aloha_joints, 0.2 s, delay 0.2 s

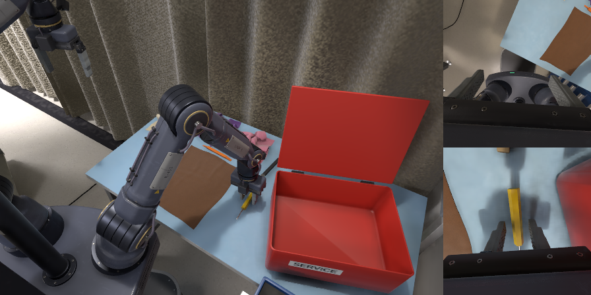R joints 16 26 -34 106 -8 36 -19, 330 -497 20, -3 -8 -100, -34 -93 9, 38. L joints -51 22 -13 57 -12 114 35, 374 48 450, 0 0 -100, 0 -100 0, 110. Torso joints 518. Base. Camera -248 -506 868, 69 13 -72, 18 -98 0
[-0.899, 0.389, -0.225, 0.989, -0.203, 1.989, 0.618, 1.00, 0.280, 0.449, -0.586, 1.853, -0.137, 0.623, -0.324, 0.34, 0.518, 0.000, 0.000, 0.000]

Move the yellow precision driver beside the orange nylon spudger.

[-0.899, 0.389, -0.225, 0.989, -0.203, 1.989, 0.618, 1.00, 0.293, 0.466, -0.578, 1.852, -0.130, 0.606, -0.330, 0.34, 0.518, 0.000, 0.000, 0.000]
